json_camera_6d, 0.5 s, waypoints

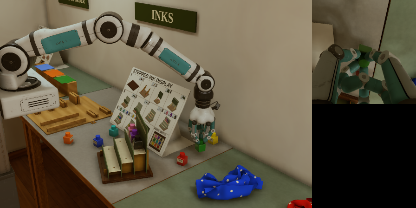R 183 144 1421, -1 92 39, -18 38 -91, 24, tips 0 -25 146, 16 -5 148, -12 -17 93, -9 12 148, -15 -6 147. Base. Camera 1617, 0 -92 -38
{"arm": {"position": [0.183, 0.144, 1.421], "rotation": [0.984, 0.074, -0.163, -0.179, 0.379, -0.908], "gripper": 0.024, "thumb": [0.000, -0.025, 0.146], "index": [0.016, -0.005, 0.148], "middle": [-0.012, -0.017, 0.093], "ring": [-0.009, 0.012, 0.148], "little": [-0.015, -0.006, 0.147]}, "base": [0.000, 0.000, 0.000]}

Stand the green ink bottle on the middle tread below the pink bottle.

{"arm": {"position": [0.091, 0.104, 1.266], "rotation": [0.998, 0.027, -0.055, -0.061, 0.382, -0.922], "gripper": 0.009, "thumb": [0.000, -0.025, 0.146], "index": [0.003, 0.001, 0.141], "middle": [-0.012, -0.017, 0.093], "ring": [-0.002, 0.005, 0.143], "little": [-0.009, -0.003, 0.144]}, "base": [0.000, 0.000, 0.000]}
